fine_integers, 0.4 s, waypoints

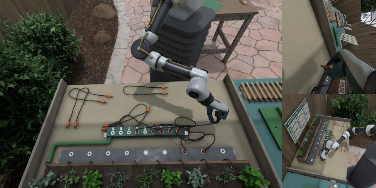R 456 -446 84, 43 -35 -83, 65 76 2, 4, tips 15 32 125, 16 57 126, 7 45 64, -10 42 57, -21 41 52. Base. Camera 383 -882 758, -39 41 -83, 77 64 -4
45640,-44576,8374,8983,24089,-2496,372,1503,3218,12524,1577,5710,12638,673,4469,6445,-1023,4236,5705,-2148,4100,5205,0,0,0

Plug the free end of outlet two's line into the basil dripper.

49059,-46800,8750,10435,21843,-3947,47,1306,4514,12124,1738,4678,12325,672,4467,6455,-1035,4244,5635,-2126,4135,5178,14,12,-2
